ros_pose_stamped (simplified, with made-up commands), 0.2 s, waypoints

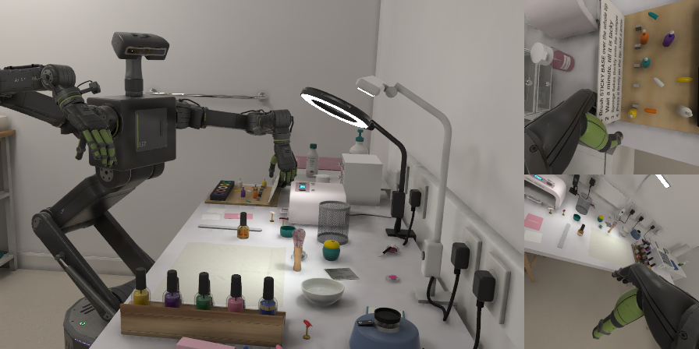R 343 -477 203, 0 0 -100, 100 0 0, 96, tips 15 -12 123, 21 106 124, 4 106 125, -13 107 122, -28 104 102. L 460 251 37, -46 27 -85, -77 35 53, 36, tips 15 -22 124, 21 -73 125, 4 -73 125, -13 -73 122, -27 -75 109. Base. Camera 1367 -1400 455, -49 85 -21, 86 51 3
right_pose: {position: {x: 0.3426, y: -0.4772, z: 0.2032}, orientation: {x: -0.707, y: -0.707, z: 0.000, w: 0.001}}
right_gripper: {position: 0.0960}
right_thumb: {thumb_x: 0.0149, thumb_y: -0.0120, thumb_z: 0.1231}
right_index: {index_x: 0.0211, index_y: 0.1056, index_z: 0.1242}
right_middle: {middle_x: 0.0039, middle_y: 0.1063, middle_z: 0.1253}
right_ring: {ring_x: -0.0125, ring_y: 0.1067, ring_z: 0.1216}
right_little: {little_x: -0.0282, little_y: 0.1044, little_z: 0.1022}
left_pose: {position: {x: 0.4605, y: 0.2507, z: 0.0366}, orientation: {x: 0.515, y: -0.811, z: -0.247, w: 0.126}}
left_gripper: {position: 0.0362}
left_thumb: {thumb_x: 0.0150, thumb_y: -0.0217, thumb_z: 0.1241}
left_index: {index_x: 0.0207, index_y: -0.0728, index_z: 0.1252}
left_middle: {middle_x: 0.0038, middle_y: -0.0729, middle_z: 0.1250}
left_ring: {ring_x: -0.0127, ring_y: -0.0733, ring_z: 0.1218}
left_little: {little_x: -0.0274, little_y: -0.0751, little_z: 0.1092}
base: {forward: 0.0000, left: 0.0000, turn_left: 0.000}

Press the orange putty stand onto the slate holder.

right_pose: {position: {x: 0.3425, y: -0.4774, z: 0.2033}, orientation: {x: -0.707, y: -0.707, z: -0.001, w: 0.001}}
left_pose: {position: {x: 0.4611, y: 0.2508, z: 0.0366}, orientation: {x: 0.515, y: -0.811, z: -0.247, w: 0.125}}
left_gripper: {position: 0.0361}
left_thumb: {thumb_x: 0.0151, thumb_y: -0.0215, thumb_z: 0.1241}
left_index: {index_x: 0.0217, index_y: -0.0724, index_z: 0.1252}
left_middle: {middle_x: 0.0038, middle_y: -0.0723, middle_z: 0.1251}
left_ring: {ring_x: -0.0127, ring_y: -0.0738, ring_z: 0.1218}
left_little: {little_x: -0.0271, little_y: -0.0754, little_z: 0.1090}
base: {forward: 0.0000, left: -0.0001, turn_left: 0.000}
